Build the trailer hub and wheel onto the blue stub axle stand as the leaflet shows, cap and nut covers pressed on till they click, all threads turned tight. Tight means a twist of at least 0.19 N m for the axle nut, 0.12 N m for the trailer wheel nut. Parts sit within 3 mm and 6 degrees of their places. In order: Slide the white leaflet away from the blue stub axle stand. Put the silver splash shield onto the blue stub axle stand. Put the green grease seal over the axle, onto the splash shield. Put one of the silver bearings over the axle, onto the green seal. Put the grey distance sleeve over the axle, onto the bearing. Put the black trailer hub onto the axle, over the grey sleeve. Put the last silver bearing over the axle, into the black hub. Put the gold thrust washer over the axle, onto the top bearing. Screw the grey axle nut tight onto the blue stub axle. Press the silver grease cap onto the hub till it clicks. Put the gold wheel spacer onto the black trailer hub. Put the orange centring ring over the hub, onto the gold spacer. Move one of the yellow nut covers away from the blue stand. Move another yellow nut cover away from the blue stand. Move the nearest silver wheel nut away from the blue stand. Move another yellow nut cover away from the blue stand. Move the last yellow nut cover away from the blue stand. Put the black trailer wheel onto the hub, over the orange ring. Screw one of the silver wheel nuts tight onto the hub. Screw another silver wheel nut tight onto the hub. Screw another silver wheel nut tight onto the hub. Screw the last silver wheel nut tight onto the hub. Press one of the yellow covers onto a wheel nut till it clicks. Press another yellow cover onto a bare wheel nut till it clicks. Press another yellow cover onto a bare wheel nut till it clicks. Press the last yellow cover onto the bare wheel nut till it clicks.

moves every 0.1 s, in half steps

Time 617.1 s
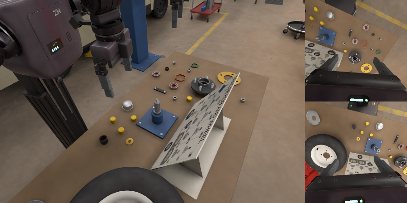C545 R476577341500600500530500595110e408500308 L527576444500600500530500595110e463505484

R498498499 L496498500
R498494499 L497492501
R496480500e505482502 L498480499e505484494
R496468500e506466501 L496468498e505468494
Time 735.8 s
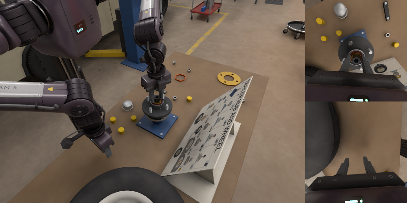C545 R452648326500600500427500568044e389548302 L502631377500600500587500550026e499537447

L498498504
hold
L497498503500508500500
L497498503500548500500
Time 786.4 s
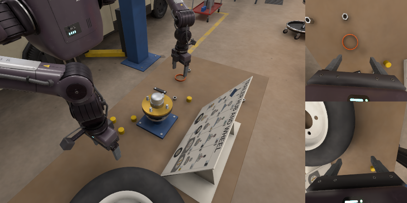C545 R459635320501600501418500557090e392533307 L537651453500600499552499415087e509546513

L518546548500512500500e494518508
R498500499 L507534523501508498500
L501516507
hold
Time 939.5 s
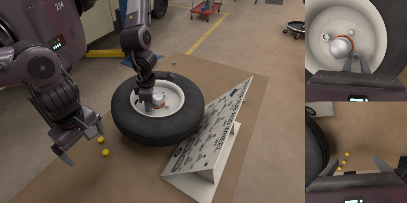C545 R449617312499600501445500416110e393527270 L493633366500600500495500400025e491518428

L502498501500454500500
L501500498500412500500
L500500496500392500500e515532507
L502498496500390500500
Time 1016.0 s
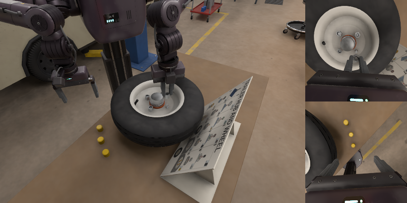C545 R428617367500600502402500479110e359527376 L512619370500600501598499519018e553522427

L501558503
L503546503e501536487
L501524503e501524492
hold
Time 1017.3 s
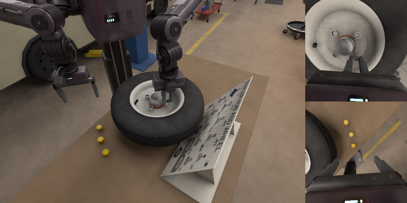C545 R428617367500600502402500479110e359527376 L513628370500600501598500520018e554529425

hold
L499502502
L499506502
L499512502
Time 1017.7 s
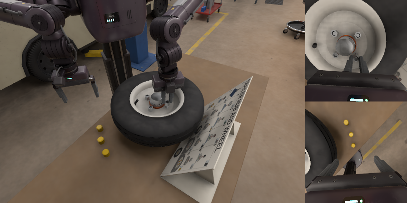C545 R428617367500600502402500479110e359527377 L512629370500600501598500519018e553529425

L501514503
L501514503
L501510503
hold
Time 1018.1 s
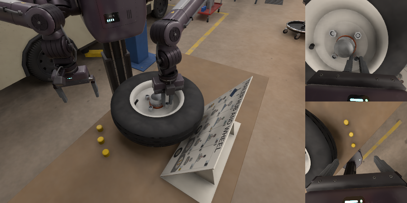C545 R428617367500600501402500479110e359527376 L512631370500600501598500520018e553531424

hold
hold
L502504501500548500500
L502504501500596500500e485478495
L501504503500612500500
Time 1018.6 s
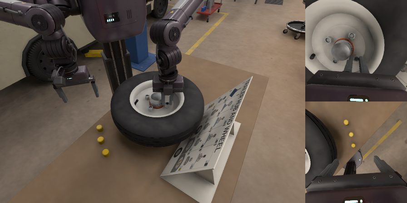C545 R428617367500600502402500479110e359527376 L512631370500600501599500485018e552529424

L499504502498614499500e480472495
L499504502500614500500
L499504502500614500500e477470496
L499504502500614500500e486482498
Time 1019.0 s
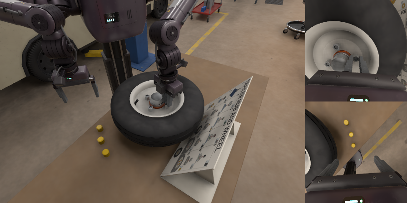C545 R429617367500600502402500479110e359527376 L513631370501600500554500416018e548522423

L499504502500616500500
L498502504500614500500e498500499
L498502504499614502500e504508500
L498502504499616502500e503506499
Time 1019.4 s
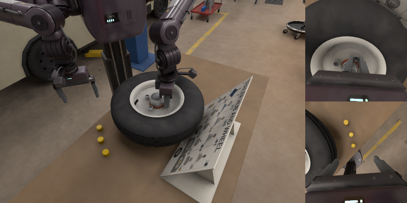C545 R428617367500600502402500479110e359527377 L513631370501600500471500404018e547521424

L498502504500616500500e503504499
L498502505500614500500e499504497
L499502506500614500500e499502497
L499502506502614501500e501506498
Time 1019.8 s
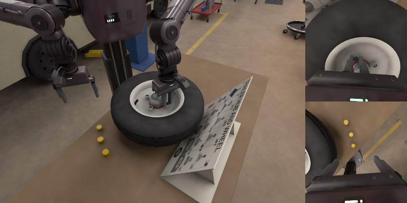C545 R428617367500600502402500479110e359527377 L512631370500600499409500460018e547520424

L499502506502614501500e499504497
L499502506500616500500e496498498
L499500506500616500500e499504497
L501500507502614501500e502510496
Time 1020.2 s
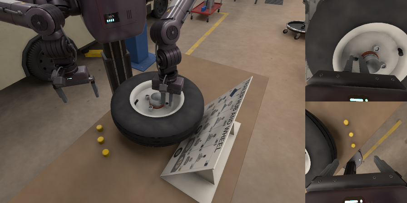C545 R428617367500600502402500479110e359527377 L512631370500600499410500543018e548520424

L501500507502614501500e497504497
L501500507500614500500e495502496
L502500505500614500500e495502496
L502500505501612498500e494502495
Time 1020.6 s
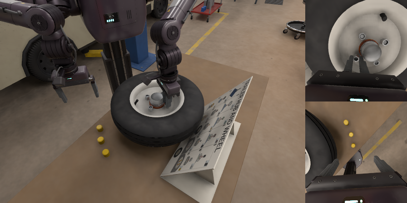C545 R428617367500600502402500479110e359527377 L512631370499600500474500597018e548520424

L502500505501614498500
L502500505500614500500
L502500505500606500510
L502500505501564498505
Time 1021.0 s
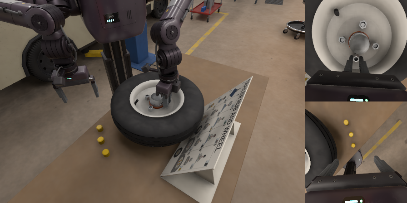C545 R428617367500600502402500479110e359527377 L512631370499600500554500584018e544516424

L502500505501522498500
hold
hold
hold
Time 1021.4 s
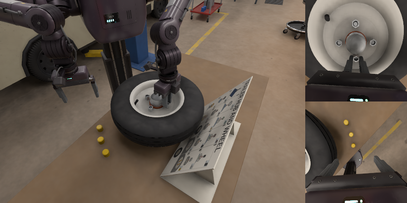C545 R428617367500600502402500479110e359527377 L512631370500600500563500578018e543515423

hold
hold
L499496502500494500500
L500492500500464500500
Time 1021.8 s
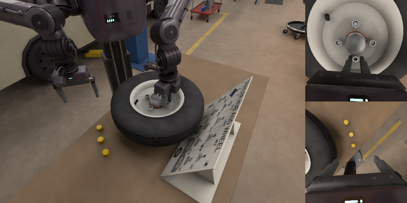C545 R428617367500600502402500479110e359527377 L512631370500600501558500581023e543515423

L502490501500430500500
L504492502500404500500
L504496500500390500500
L504498500500384500500
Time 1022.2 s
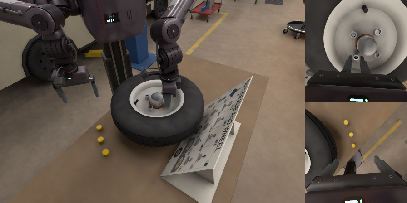C545 R428617367500600502402500479110e359527377 L513630370500600501488499599023e548520424

L502500501498384499500
L500500504498382499500
L500500504500382500500e515528500
L501498503500382500500
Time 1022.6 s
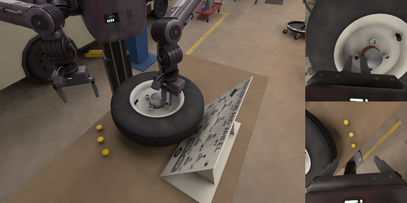C545 R428617367500600502402500479110e359527377 L513630370500600500415500552023e552527425

L501498503498384499500
L501500503498384499500
L501500503500382500500
L501500503500382500500e503510499
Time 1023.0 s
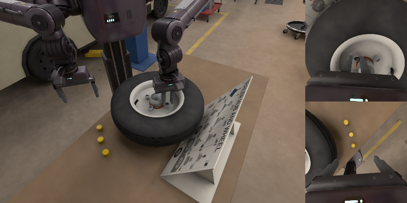C545 R428617367500600502402500479110e359527377 L513630370500600500406500467023e555534425

L501498503500382500500e495500496
L499498502500382500500e496494498
L498500504500382500500e494500495
L501498503500384500500e494500495
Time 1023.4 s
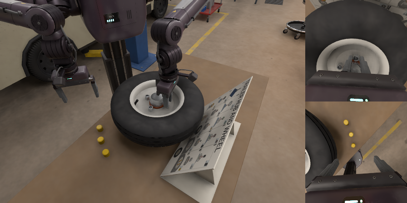C545 R428617367500600502402500479110e359527377 L513630370500600500467500406023e555533425

L501498503498384499500e497502497
L503498503498382499500e495502496
L500500504500382500500e496496498
L500500504500382500500e495502496
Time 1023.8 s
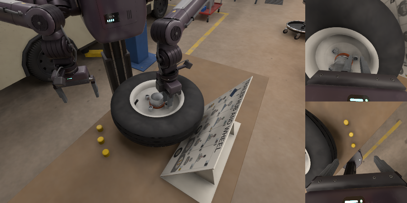C545 R428617367500600502402500479110e359527377 L513630370501600500553500415023e555533425

L500498504500382500500e497504497
L498498504500382500500e497504497
L498500505500390500500e496494498
L498504505500432500500
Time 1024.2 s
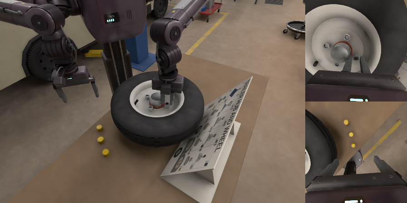C545 R428617367500600502402500479110e359527377 L513630370501600501598499481023e554533424

L498508504500476500486
hold
L498504504
hold
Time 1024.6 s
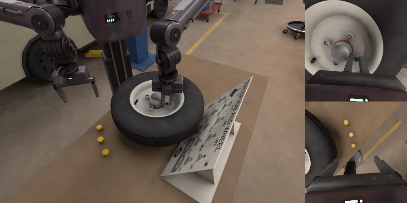C545 R428617367500600502402500479110e359527376 L512631370501600501599499485018e554533424

hold
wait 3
L501502503499550502500e494484499
L501502503499598502500
L501502503500614500500
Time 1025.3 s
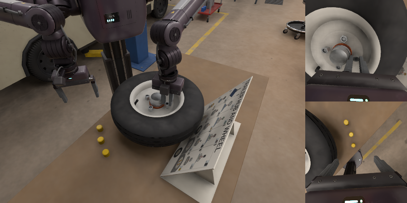C545 R428617367500600502402500479110e359527377 L513631370500600501592500461018e553530424

L498502504500616500500e482470496
L498502504500618500500
L498502504500618500500
L498502504500616500500e479472497
